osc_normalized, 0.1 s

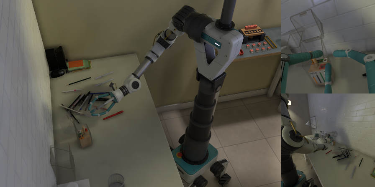R 535 -371 154, 98 -7 -17, -18 -65 -74, 26, tips 0 -20 200, 17 10 200, -17 10 199. Base. Camera 1093 723 1554, -44 -53 -72, -77 64 0

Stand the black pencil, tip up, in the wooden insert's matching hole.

[-0.019, -0.045, -0.020, 0.081, 0.053, -0.022, 0.70, 0.000, 0.000, 0.000, 0.000, 0.000, 0.000, 0.000, 0.000, 0.000, 0.000, 0.000, 0.000]
